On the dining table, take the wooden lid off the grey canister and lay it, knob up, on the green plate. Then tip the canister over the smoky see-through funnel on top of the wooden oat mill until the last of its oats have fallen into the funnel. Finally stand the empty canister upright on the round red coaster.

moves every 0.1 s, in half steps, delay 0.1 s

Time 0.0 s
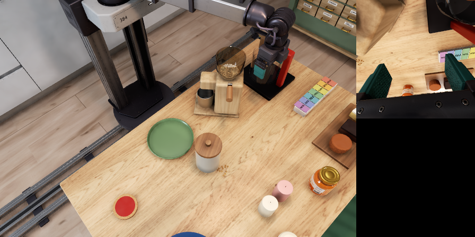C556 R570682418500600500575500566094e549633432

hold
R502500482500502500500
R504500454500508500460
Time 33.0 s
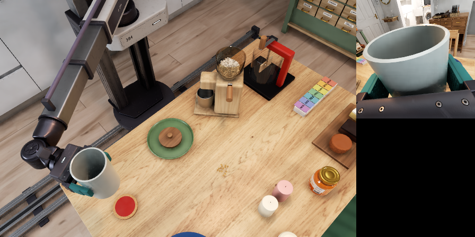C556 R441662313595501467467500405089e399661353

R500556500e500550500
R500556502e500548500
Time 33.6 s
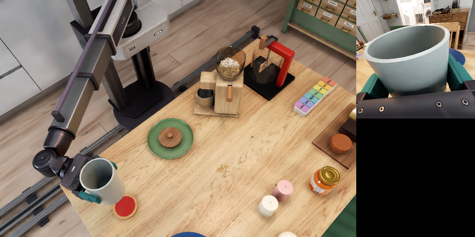C556 R441677312595502467467500405089e399676353

R500554502e500550500
R500554500e500550500
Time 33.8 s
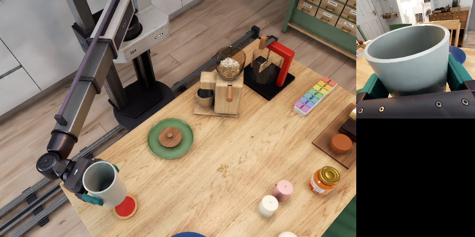C556 R441682313595502468468500405089e399681353

R500554500e500550500
R500554500e500550500
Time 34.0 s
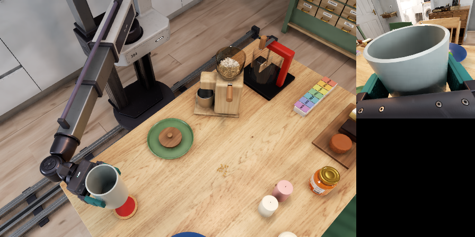C556 R441687312595502467467500405089e399686353

R500552502e500550500
R500556502e500550500
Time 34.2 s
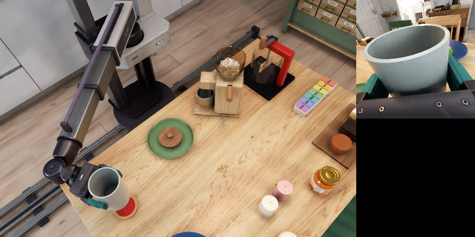C556 R441692313595502468468500405089e399691353

R500554500e500550500
R500554500e500550498
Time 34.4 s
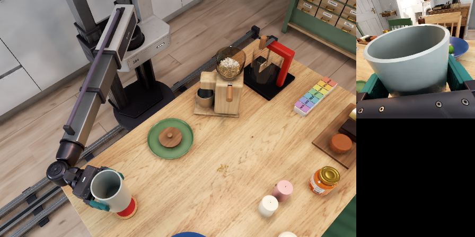C556 R441696313595502467467500405089e399694353

R500554500e500550500
R500554500e500550500
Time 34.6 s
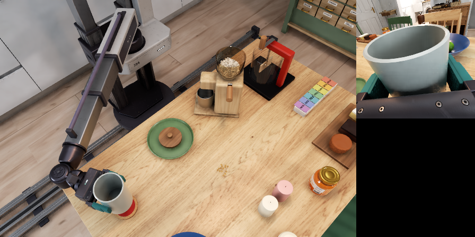C556 R441702313595502468468500405089e399701353

R500554500e500550500
R500552500e500548500
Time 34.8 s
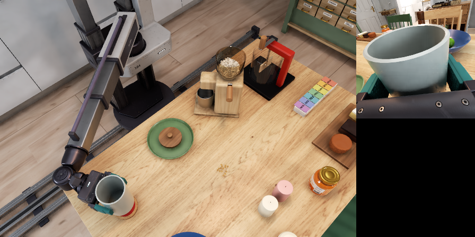C556 R441707312595502468467500405089e399706353

R500552502e500550500
R500548502e500550500
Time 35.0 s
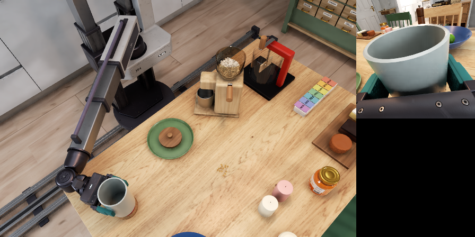C556 R441712312595502468468500405089e399711353

R500540502e500548500
R500530500e500536500
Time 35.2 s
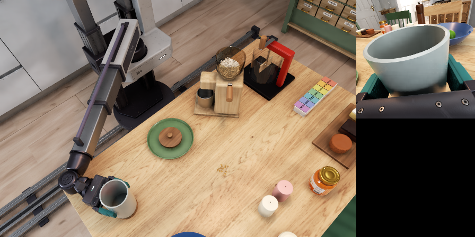C556 R441715313595501467467500405089e399714353

R500516500e500520498
R500506500e500508500
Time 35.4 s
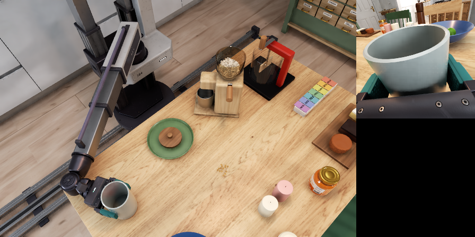C556 R441718313595500467467500405089e399718353

hold
hold
R500502500500500500514
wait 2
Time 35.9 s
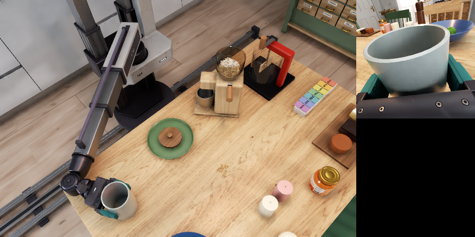C556 R441719313595500467467500405089e399718353

hold
hold
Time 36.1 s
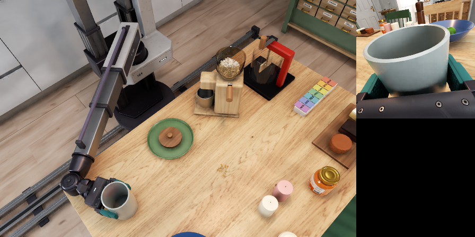C556 R441719313595500467467500405094e399718353

hold
R500500500
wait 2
R487500503
R473500508
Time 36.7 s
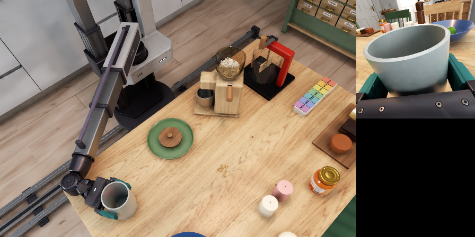C556 R441719313595500467467500405094e399718353

R460500515
R453500518
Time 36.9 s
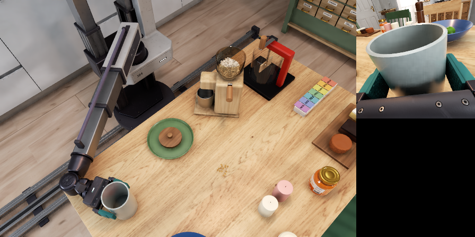C556 R438719314595500467467500405094e395718355

R442500520
R434500522
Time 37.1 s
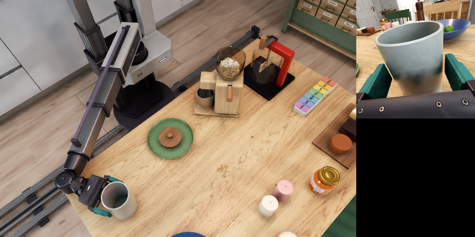C556 R433719315595500467467500405094e390718356

R431500523
R431500523
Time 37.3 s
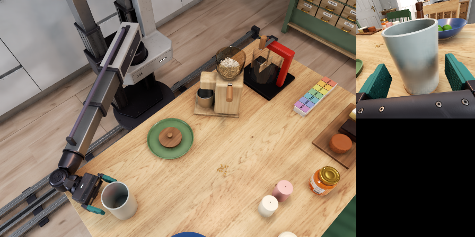C556 R426719318594500467467500406094e385718358

R442500520
R455500517
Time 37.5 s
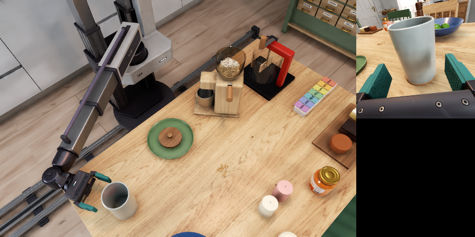C556 R420719320595500467467500405094e379718360

R475502509
hold
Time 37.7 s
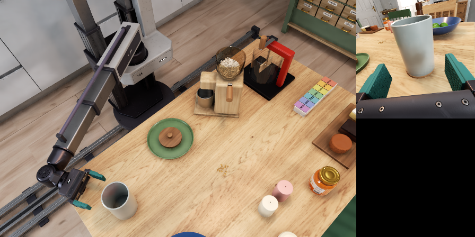C556 R416719321595500467467500405094e377718361

R500500500
hold
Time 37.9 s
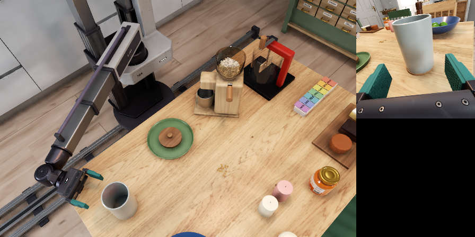C556 R415719322595500467467500405094e377718361

hold
hold
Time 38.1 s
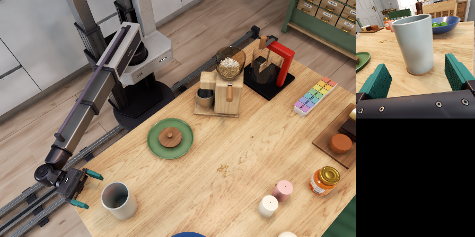C556 R415719322595500467467500405094e376718361

hold
hold
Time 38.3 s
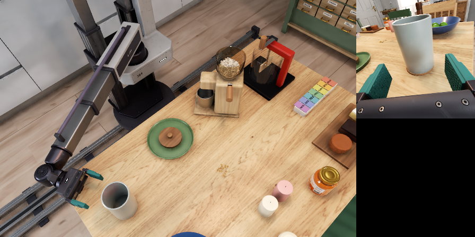C556 R415719322595500467467500405094e376718361

hold
hold
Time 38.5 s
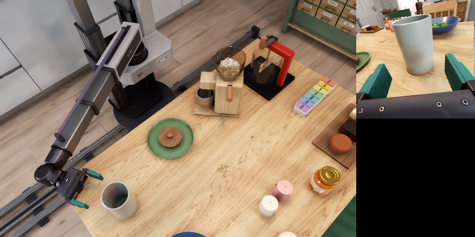C556 R415719322595500467467500405094e376718361

done
